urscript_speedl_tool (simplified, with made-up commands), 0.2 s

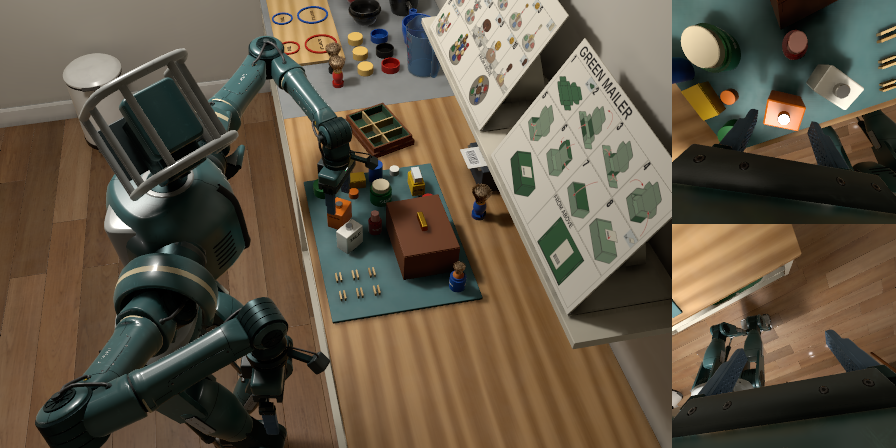R -144 1123 665, 0 100 0, -4 0 -100, 110. L -43 1302 1315, 0 100 0, -43 0 -90, 71. Base. Camera 2242, -3 73 69, 100 4 0

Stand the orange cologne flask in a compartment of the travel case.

right: speedl(in_tool([0.000, 0.000, 0.000, 0.00, 0.00, 0.00]), a=5)
right: rq_move(0)
left: speedl(in_tool([0.004, 0.001, 0.065, 0.00, 0.00, 0.00]), a=5)
left: rq_move(91)
set_base([0.000, 0.000, 0.00])
